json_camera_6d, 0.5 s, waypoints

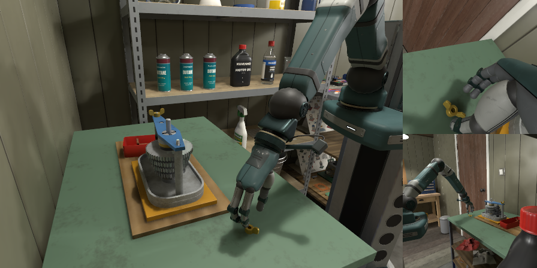R 105 164 506, -1 92 38, -74 25 -62, 45, tips 15 17 125, 24 77 125, 7 77 125. Camera 1176, 1 -92 -38
{"arm": {"position": [0.105, 0.164, 0.506], "rotation": [0.670, 0.292, -0.683, -0.742, 0.250, -0.622], "gripper": 0.045, "thumb": [0.015, 0.017, 0.125], "index": [0.024, 0.077, 0.125], "middle": [0.007, 0.077, 0.125]}}

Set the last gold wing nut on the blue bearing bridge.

{"arm": {"position": [0.105, 0.186, 0.515], "rotation": [0.669, 0.294, -0.683, -0.744, 0.248, -0.621], "gripper": 0.030, "thumb": [0.015, 0.023, 0.125], "index": [0.024, 0.069, 0.126], "middle": [0.007, 0.069, 0.125]}}
